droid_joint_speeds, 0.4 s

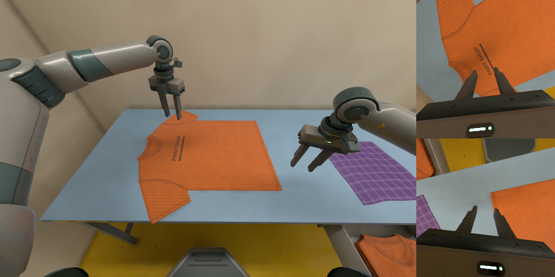R joints 66 68 -54 132 -88 105 -97, 434 -355 973, 0 1 -100, 36 93 1, 50. L joints 100 30 -91 88 98 -94 38, 660 158 1041, 0 0 -100, -35 -94 -1, 50. Torso joints 687. Base. Head 0 45. Camera 137 -1 1415, 71 0 -71, 0 -100 0

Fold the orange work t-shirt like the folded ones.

[-0.09, -0.12, -0.07, -0.10, -0.17, -0.05, 0.58, 0.61, -0.14, 0.26, -0.01, 0.36, -0.13, 0.09, -0.53, 0.61, 0.000, 0.000, 0.000, 0.000, 0.00, 0.00]
